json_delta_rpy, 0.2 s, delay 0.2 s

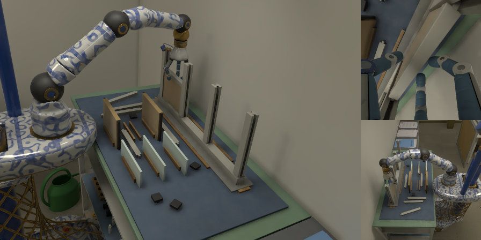R 643 112 203, 1 1 -100, 100 2 1, 43, tips 0 -42 146, 20 12 146, -20 11 147. Base. Camera -43 -1129 818, 43 74 -51, 89 -46 9

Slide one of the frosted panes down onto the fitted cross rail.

{"arm": {"position": {"x": 0.1, "y": 0.1, "z": 6.6}, "grip": 0.40, "thumb": {"thumb_x": 0.0, "thumb_y": 1.4, "thumb_z": 0.0}}}
